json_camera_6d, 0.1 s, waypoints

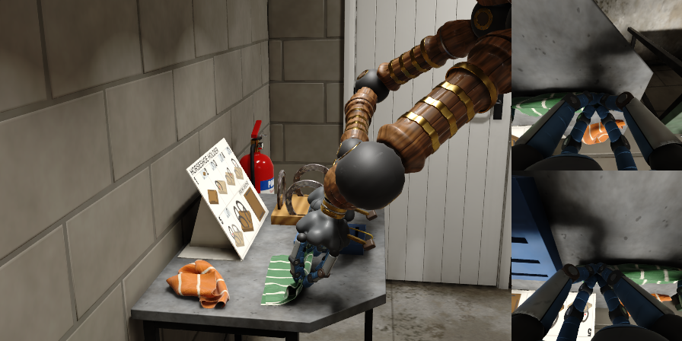R 160 209 1642, -32 89 32, -77 -5 -64, 5, tips 0 -11 180, 10 -2 183, -2 13 182, -13 3 181. L 119 259 1459, -32 89 32, 46 44 -77, 7, tips 0 12 179, 10 2 179, 1 -14 179, -13 -3 179. Base. Camera 682, -3 -97 -26
{"right": {"position": [0.160, 0.209, 1.642], "rotation": [0.557, 0.448, -0.699, -0.765, -0.050, -0.642], "gripper": 0.005, "thumb": [0.000, -0.011, 0.180], "index": [0.010, -0.002, 0.183], "middle": [-0.002, 0.013, 0.182], "ring": [-0.013, 0.003, 0.181]}, "left": {"position": [0.119, 0.259, 1.459], "rotation": [0.827, 0.103, 0.552, 0.460, 0.441, -0.771], "gripper": 0.007, "thumb": [0.000, 0.012, 0.179], "index": [0.010, 0.002, 0.179], "middle": [0.001, -0.014, 0.179], "ring": [-0.013, -0.003, 0.179]}, "base": [0.000, 0.000, 0.000]}

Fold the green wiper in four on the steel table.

{"right": {"position": [0.192, 0.240, 1.643], "rotation": [0.567, 0.413, -0.713, -0.774, -0.027, -0.632], "gripper": 0.000, "thumb": [0.000, -0.003, 0.176], "index": [-0.005, 0.000, 0.176], "middle": [0.000, -0.002, 0.174], "ring": [0.000, 0.000, 0.174]}, "left": {"position": [0.152, 0.291, 1.460], "rotation": [0.838, 0.076, 0.541, 0.468, 0.409, -0.783], "gripper": 0.000, "thumb": [0.000, 0.005, 0.175], "index": [0.001, 0.000, 0.174], "middle": [0.000, -0.005, 0.174], "ring": [-0.003, 0.000, 0.174]}, "base": [0.000, 0.001, 0.000]}
